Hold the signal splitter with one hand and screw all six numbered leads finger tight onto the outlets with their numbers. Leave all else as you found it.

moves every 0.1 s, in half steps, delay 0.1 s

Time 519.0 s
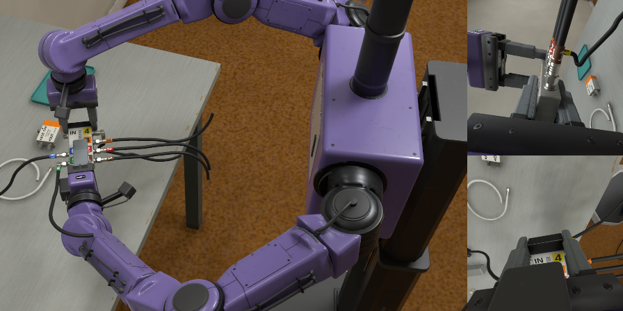C551 R426762477499600501599500517049e505690502 L428761464481500598500600500024e494729354

hold
hold
hold
R500502500 L500500500
R500512500e498516506 L500512500e500512500
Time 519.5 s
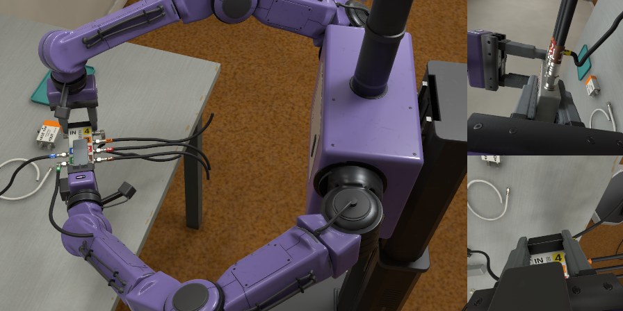C551 R426762477499600501599500517049e505690502 L428761464481500598500600500024e494729354

R500530500e498532506 L500528500e500530500
R502548500e498546504 L502548502e500546500
R500560500e498552500 L500560502e500554502
R500558500e500550500 L500556500e500552502
R500548500e500548500 L500548500e500546500
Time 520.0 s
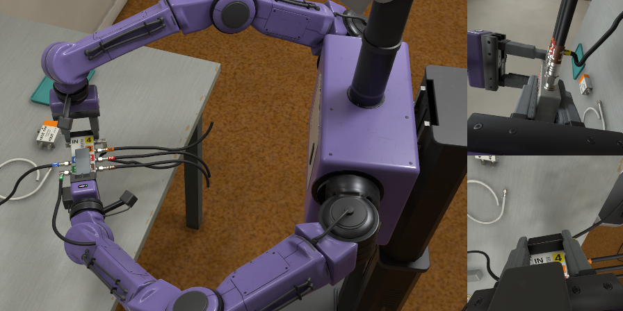C551 R426770477499600501598500517049e504697503 L428770464481499598500600501024e494736355

R502544500e500546500 L502544500e500544500
R502544500e500546500 L502542502e500544500
R502540500e500544500 L502540500e500542498
R500530500e502540502 L500528500e500536496
Re502526500
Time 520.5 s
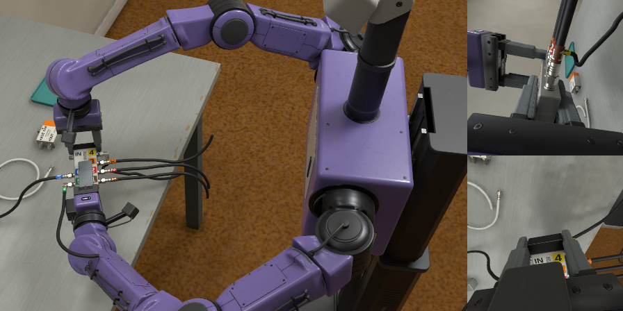C551 R426780477499600501598500517049e504707503 L428780464481500598500600500024e494747355

hold
hold
hold
hold
hold
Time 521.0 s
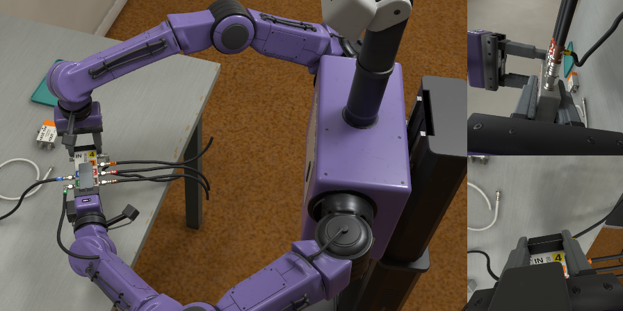C551 R426781477499600501598501517049e505710503 L428780464481500598500600500024e494749354

hold
hold
hold
hold
hold
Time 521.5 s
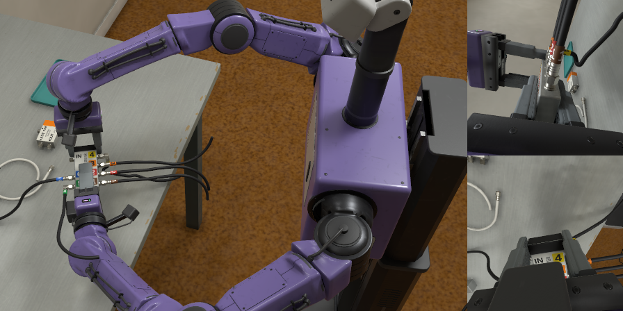C551 R426781477499600501598500517049e505710503 L428781464481500598500600500024e494749354

hold
hold
L502498500500500500536
L502498496
L505502480
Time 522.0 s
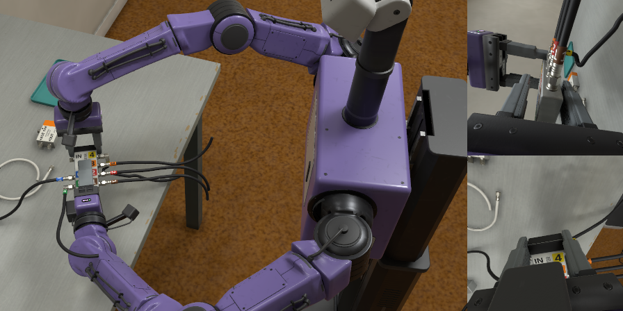C551 R426782477499600501598500517049e505710503 L428780464481499598500600501058e494749354

L508502462
L513500437
L518500419
L528500411
L540500410
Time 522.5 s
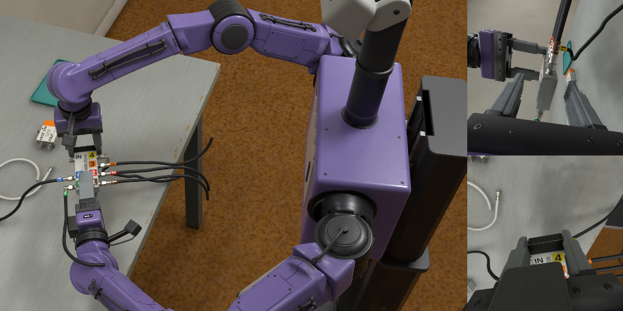C551 R426782477499600501598501518049e505710503 L431781452480499598500600501060e498748348

L558500419
L575500427
L589500434
L593498436
R502500500 L593496432
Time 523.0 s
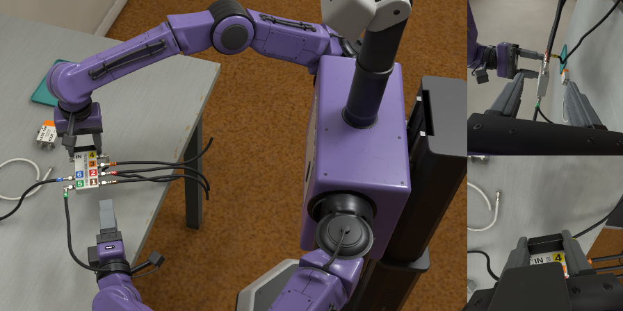C551 R426782477499600501598500518049e505710503 L445781435480500598500600500060e513745334

R502504500 L587490424
R502516498498498500500 L576480411
R502530498 L565468397
R502540496 L555460389
R502540498 L549460390
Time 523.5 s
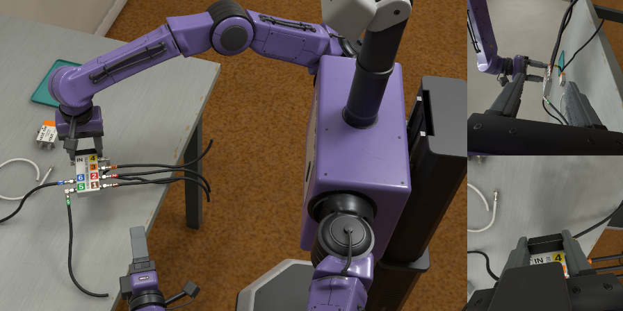C551 R426785477499600501598501518049e504711503 L462777416480500598500600500060e536744322

R502528498498498500500 L538466410
R502516498 L527476435
L514486465
hold
hold
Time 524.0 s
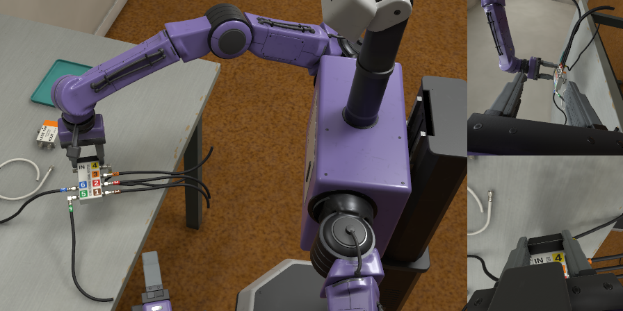C551 R426791476499600500598501519049e503713502 L469771401480500598500600500060e555744320

hold
hold
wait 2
R500496500
hold
R502496500
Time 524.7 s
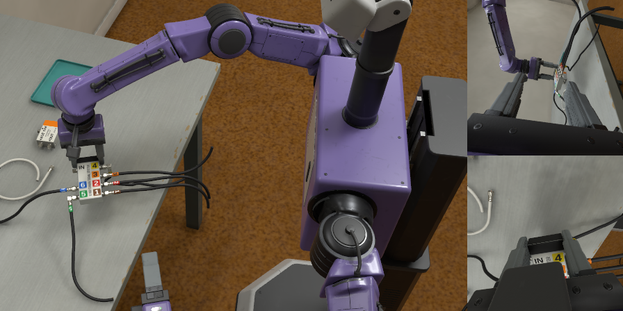C551 R426791476499600500598501519049e503713502 L469771400481500598500600500060e555744320

hold
hold
hold
hold
hold
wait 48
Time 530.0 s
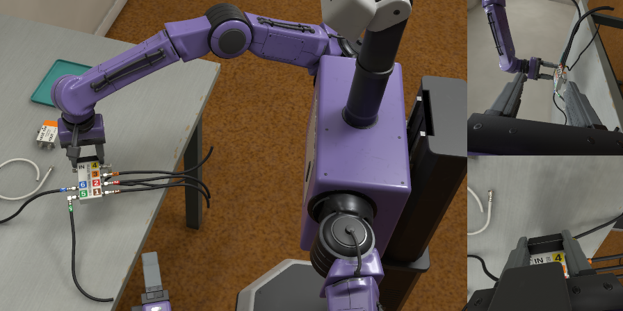C551 R426790476499600500598501519049e504713502 L469771400481500598500600500060e555744320

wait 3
R502504496
R502512490
R505522478
R507528470
R508530462e492524490
R508528458e490528492
